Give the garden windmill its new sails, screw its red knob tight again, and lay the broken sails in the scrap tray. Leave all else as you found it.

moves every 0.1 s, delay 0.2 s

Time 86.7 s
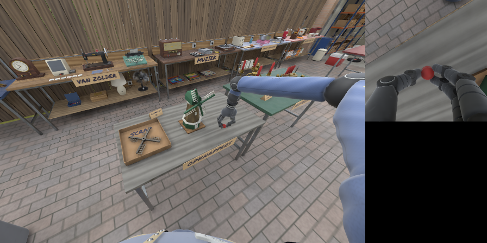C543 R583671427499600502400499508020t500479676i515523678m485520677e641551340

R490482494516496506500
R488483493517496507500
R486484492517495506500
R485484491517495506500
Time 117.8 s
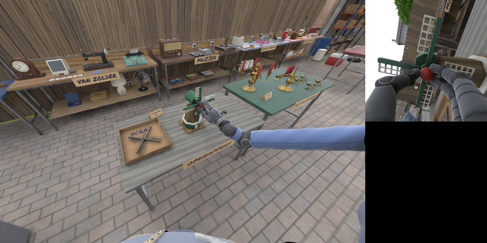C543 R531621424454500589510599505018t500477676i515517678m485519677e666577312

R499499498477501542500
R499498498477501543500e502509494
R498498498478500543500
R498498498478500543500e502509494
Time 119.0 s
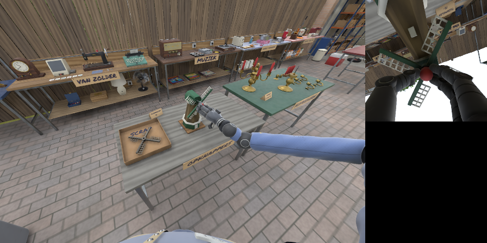C543 R531621424454500589427444462017t500477676i515517677m485518677e667590304

R499497499477500543500
R499498499478500543500e501506495
R499498499478501542500
R499498499478501542500
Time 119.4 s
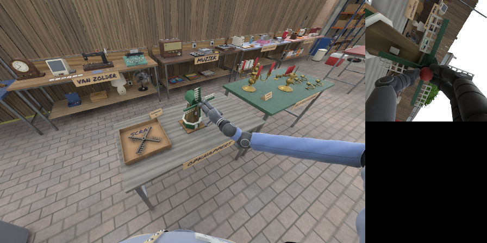C543 R531621424454500589471405485017t500477676i515517677m485518677e668593302

R499498499477500543500e501507494
R499498499477500543500
R499498499478500542500t500523490i500483493m500484494e501507494
R500498499478500542500t500525489i500482493m500482493
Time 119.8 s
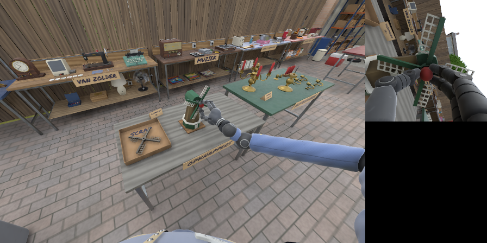C543 R531621424454500589535408518017t500477676i515516677m485518677e668597300

R500499499479500539500e501505495
R501500500481501535500m500479492
R501502500485501528500i500489495m500477491
R501504500489500520500i500493496m500476490
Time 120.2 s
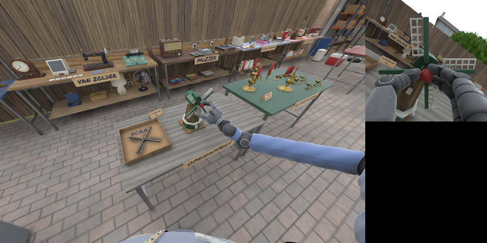C543 R531620424453500588582461543015t500478676i515510676m485521678e668601299

R501504500493500512500
Ri500496498m500473489
hold
Ri500498499
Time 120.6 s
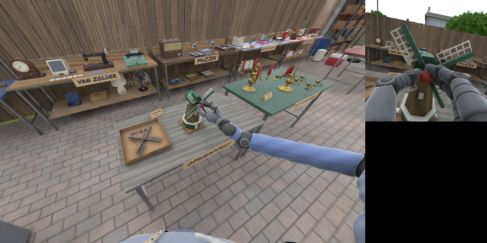C543 R531619424454499589588489546014t500478676i515507675m485523678e667603298

R501505499t500521491m500476491
Rt500509497i500499500m500490497
Rt500499500i500501500m500501500
Rt500498500i500502500m500501500
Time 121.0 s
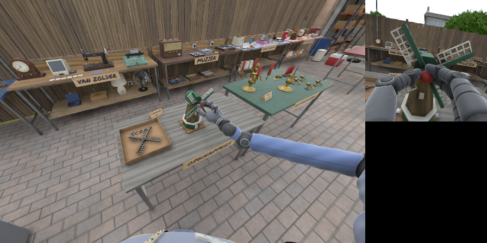C543 R531619424454499589588489546014t500478676i515507675m485523678e667603298

Rt500497500i500504500m500502500
Rt500497500i500506500m500503500
Rt500491500i500520502m500508500
Rt500493500i500525503m500506499
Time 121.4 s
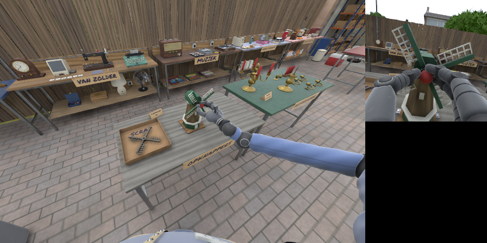C543 R531619424454499589588490546018t500475676i515507675m485525679e667603298

Rt500496500i500530503m500502499
Ri500515502
Ri500502501m500499500
Ri500496501
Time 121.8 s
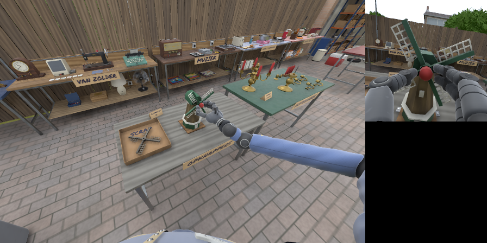C543 R532621424454500589588490546040t500468676i515530677m485531678e667603297

Ri500495500
hold
hold
R501498494t500493500i500507500m500508500
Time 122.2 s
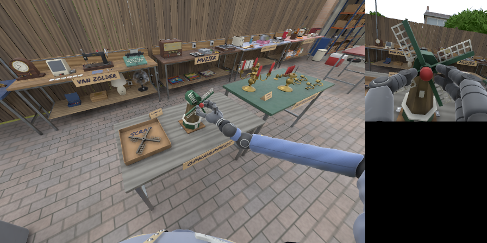C543 R531621424454500589588490546041t500468676i515531678m485531678e667603297

R504498489t500484500i500516500m500516500
R507498484e510493488
R509499480i500509500
R514499474
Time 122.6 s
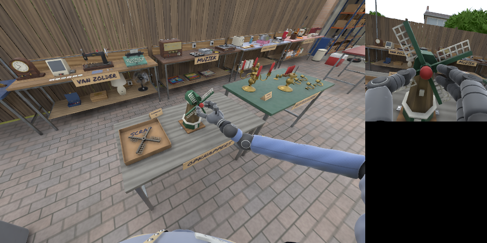C543 R533621421454500589588490546061t500457676i515541678m485541678e670602294

R516499467
R516499467
R513498472e515489476
R510499477
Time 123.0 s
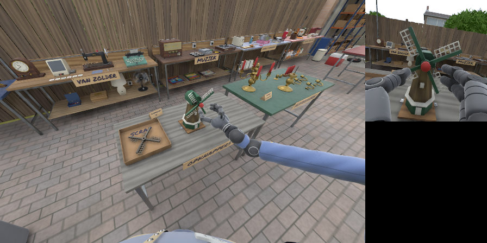C543 R538621410454500589588490546071t500452676i515546678m485546678e674600286

R508499482
R505499490
hold
hold
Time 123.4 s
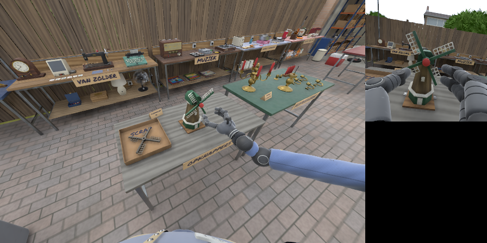C543 R544621400454500589588490546072t500452676i515546678m485546678e679596277

hold
hold
hold
hold
